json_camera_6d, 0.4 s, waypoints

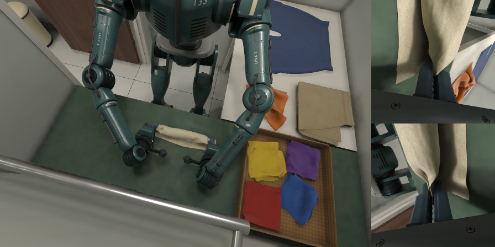R -134 13 765, 20 -48 85, -22 83 52, 5. L 115 83 750, 20 -49 85, 21 -83 -52, 4. Base. Camera 1530, 5 -36 -93
{"right": {"position": [-0.134, 0.013, 0.765], "rotation": [0.955, 0.289, -0.064, -0.216, 0.829, 0.516], "gripper": 0.005}, "left": {"position": [0.115, 0.083, 0.750], "rotation": [-0.957, -0.282, 0.066, 0.208, -0.827, -0.522], "gripper": 0.004}, "base": [0.000, 0.000, 0.000]}

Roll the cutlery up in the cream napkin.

{"right": {"position": [-0.134, 0.013, 0.764], "rotation": [0.955, 0.290, -0.064, -0.217, 0.829, 0.516], "gripper": 0.020}, "left": {"position": [0.115, 0.083, 0.750], "rotation": [-0.957, -0.282, 0.067, 0.207, -0.828, -0.521], "gripper": 0.014}, "base": [0.000, 0.000, 0.000]}
